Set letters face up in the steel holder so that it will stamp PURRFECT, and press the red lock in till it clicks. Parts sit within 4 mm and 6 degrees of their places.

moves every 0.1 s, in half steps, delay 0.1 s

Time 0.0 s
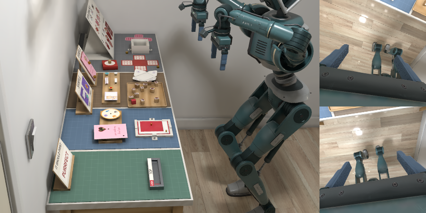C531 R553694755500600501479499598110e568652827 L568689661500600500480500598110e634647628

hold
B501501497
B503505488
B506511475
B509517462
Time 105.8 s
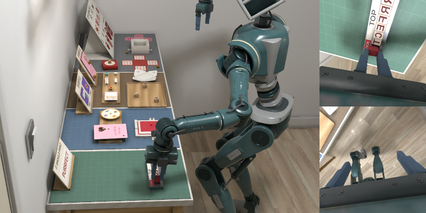C531 R563694788500600501548499588110e622655831 L507757555487599499599513511021e582706589

L499512506
L502510502
L502506500
L504506501
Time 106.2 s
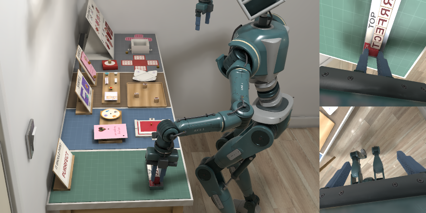C531 R563694788500600501548499588110e622655831 L507760556486599499598514511021e583707589

L504508499501500492500
L503510496503500482500
L501512496502500478500
L501514494502500478500
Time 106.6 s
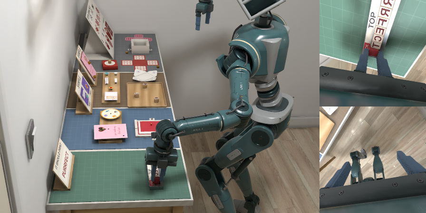C531 R563695788500600501548499588110e622655831 L507760556490599499599510511021e581706589

L503518494
L503522496
hold
hold
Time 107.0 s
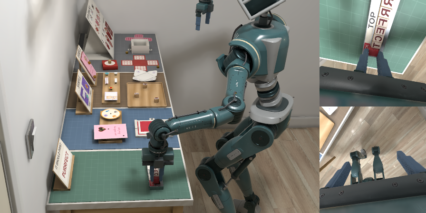C531 R563695789500600500548500588110e622655831 L507759556498600500599502511021e575703589

hold
L505514495
L505502495
L503490496
L502480498
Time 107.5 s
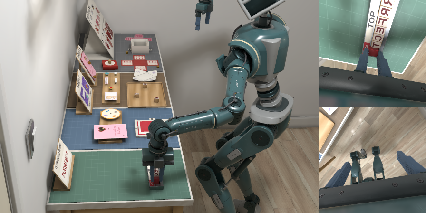C531 R563695788500600501548499588110e622655831 L507759555499600500599501511021e575703589

L500472500
L500476500
hold
L500496500
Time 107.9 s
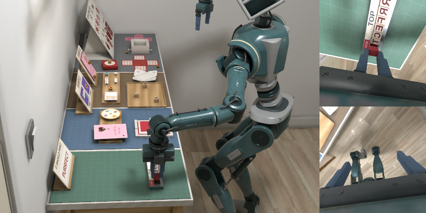C531 R563694788500600501548499588110e622655831 L507755555499600500599501511021e575702589

hold
hold
L498506498499500508500
L499512496497500518500
L503516496499500520500
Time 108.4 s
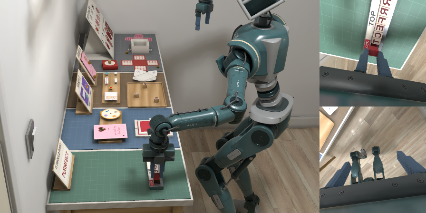C531 R563695788500600501548499588110e622655831 L507755555496600499599504511021e576702589

L502516500499500516500
L499514506500500510500
L498512510499500504500
hold
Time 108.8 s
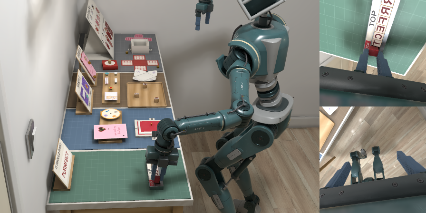C531 R563695788500600501548499588110e622655831 L507758555486599499598514511021e583706589

hold
hold
L502504500
L504506499
L504506499
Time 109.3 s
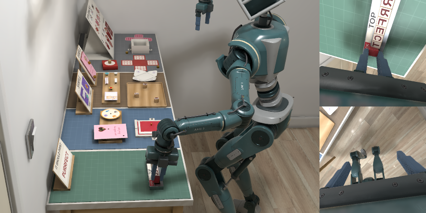C531 R563695788500600501548499588110e622655831 L507759556486599498598514511021e583706589

L504504499
L504502501e504508503
L504500501
L502500500
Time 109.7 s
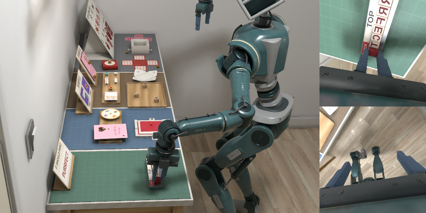C531 R563694788500600501548499588110e622655831 L508760556486599499598514511021e584707589

hold
hold
L500502500501500496500
L500504498501500494500
L498506498502500490500
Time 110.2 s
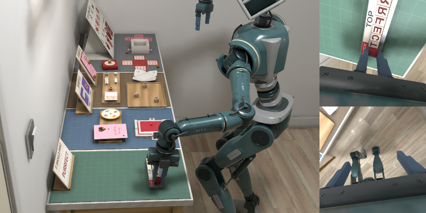C531 R563695788500600501548499588110e622655831 L508760556487599499598514511021e584707589

L497504495500500486500
L497504495501500484500
L494504497500500486500
L496506497501500492500
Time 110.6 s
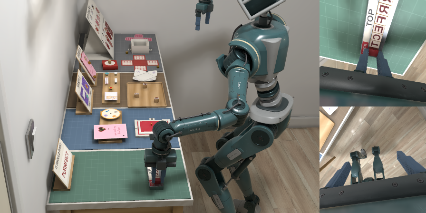C531 R563695788500600501548499588110e622655831 L508761555496600500599504511021e578704589

L496508499
L498508500
hold
hold
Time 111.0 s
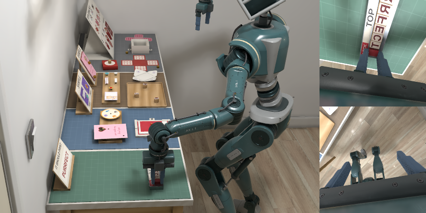C531 R563695788500600501548499588110e622655831 L508762555500600500599500511021e575703589

L498510500
L498516500
L498522498
L498528498500500500500
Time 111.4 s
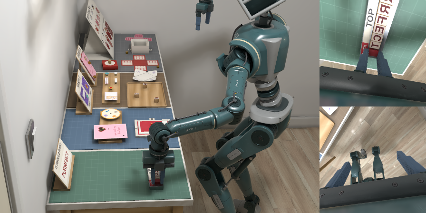C531 R563695788500600501548500588110e622655831 L508762555499600500599501511021e575703589

hold
L498526498
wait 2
L498520498
L498512498
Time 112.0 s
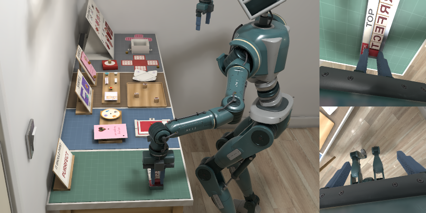C531 R564695789500600500548500588110e622655831 L508762555500600500599500511021e574703589

L498506500
L498502500
hold
hold
L496500499500500500509
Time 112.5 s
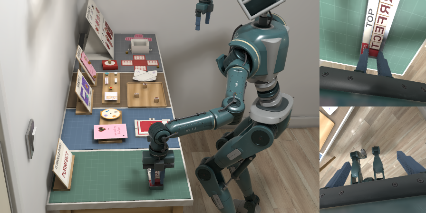C531 R563695788500600501548499588110e622655831 L508762555500600500599500511021e575703589

hold
L498498500500500502509
L498496500500500502509
L498494500
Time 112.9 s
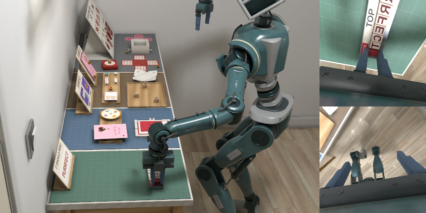C531 R563694788500600501548499588110e622655831 L508762555500600500599500511022e575703589

L498494500500500500509
L498494500500500500509
hold
hold
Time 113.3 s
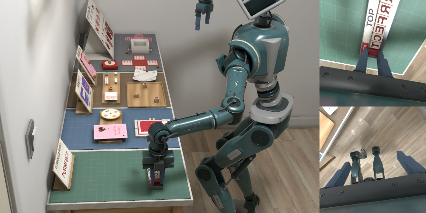C531 R563694788500600501548499588110e622655831 L508762555500600500599500511022e575703589

hold
L500496502500500502510
hold
hold
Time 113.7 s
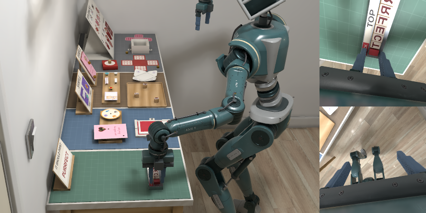C531 R563694788500600501548499588110e622655831 L507761555499600500599501511032e575703589

hold
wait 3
L500484498500500498508
L502464500500500500518
L504438511
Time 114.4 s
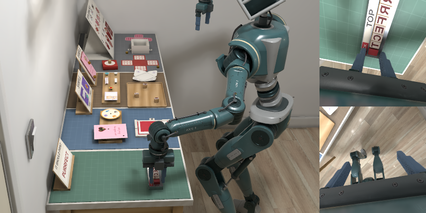C531 R563695788500600501548499588110e622655831 L508760555500600500599500511037e575703589

L511422522500500500511e519494495
L514416529e517498497
L515422531500500498503e519492497
L512440526e517476495
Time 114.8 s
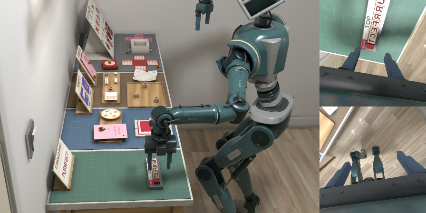C531 R563695788500600501548499588110e622655831 L509745559499600500599501511057e578701588

L509462520500500500500e513476494
L505482509e511486498
Le502492498
hold
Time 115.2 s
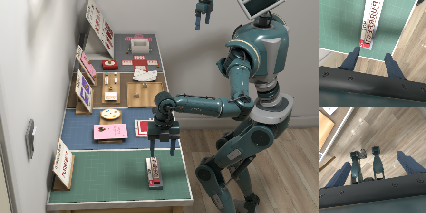C531 R563694788500600501548499588110e622655831 L511736563499600500599501511060e581698587

hold
hold
hold
hold
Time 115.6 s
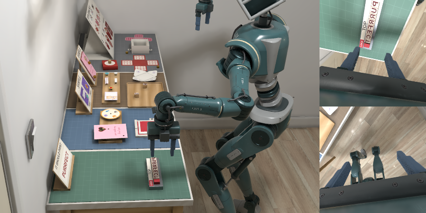C531 R563695788500600501548499588110e622655831 L511736563499600500599501511060e581697587

hold
hold
hold
hold
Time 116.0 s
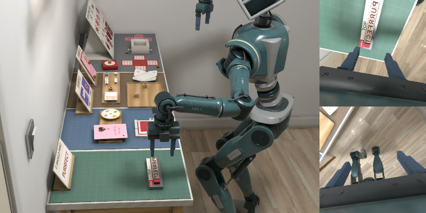C531 R563695788500600501548499588110e622655831 L511736563499600500599501511060e581697587

hold
hold
hold
hold
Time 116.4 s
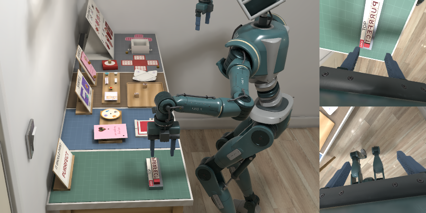C531 R563695788500600501548499588110e622655831 L511736563499600500599501511060e581697587

done
